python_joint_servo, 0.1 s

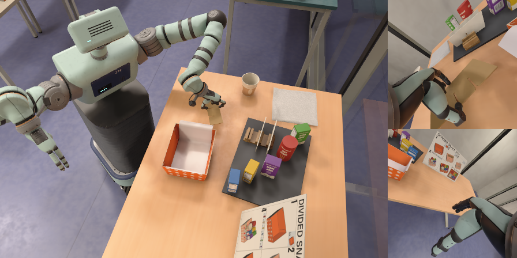R joints 37 108 25 117 136 -108 77, 451 -333 266, 0 0 -100, 100 0 0, 81, tips 13 -10 103, 18 89 104, 3 90 105. L joints 123 80 -103 130 109 -115 169, 502 281 48, 0 0 -100, -55 -83 0, 31, tips 13 -10 91, 13 -70 92, 5 -38 53. Torso joints 104. Base. Camera 1065 -278 1023, -45 36 -82, 64 77 -2
right.servo_j([0.650, 1.892, 0.428, 2.047, 2.373, -1.885, 1.344])
right.gripper.move(0.081)
right.move_thumb(0.013, -0.010, 0.103)
right.move_index(0.018, 0.089, 0.104)
right.move_middle(0.003, 0.090, 0.105)
left.servo_j([2.140, 1.401, -1.806, 2.261, 1.899, -2.002, 2.947])
left.gripper.move(0.031)
left.move_thumb(0.013, -0.010, 0.091)
left.move_index(0.013, -0.070, 0.092)
left.move_middle(0.005, -0.038, 0.053)
torso.move(0.104)
base.move(0.000, 0.000, 0.000)

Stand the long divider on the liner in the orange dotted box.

right.servo_j([0.649, 1.890, 0.427, 2.048, 2.371, -1.885, 1.344])
left.servo_j([2.215, 1.423, -1.791, 2.250, 1.995, -2.051, 2.922])
left.gripper.move(0.016)
left.move_thumb(0.013, -0.014, 0.091)
left.move_index(0.013, -0.064, 0.091)
left.move_middle(0.005, -0.038, 0.054)
